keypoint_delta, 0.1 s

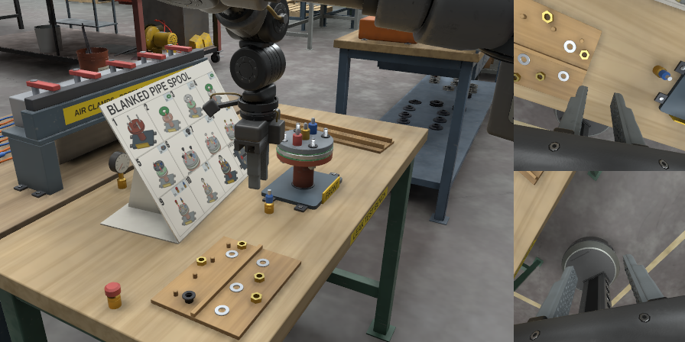R 553 223 1174, 0 100 0, 94 0 35, 57. L 3 397 816, 0 100 0, 35 -1 94, 30. Base. Camera 541, 0 42 91, 100 0 0

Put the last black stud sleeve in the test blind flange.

R500500500500500500500500500 L468510452500501498500500498 B500500500
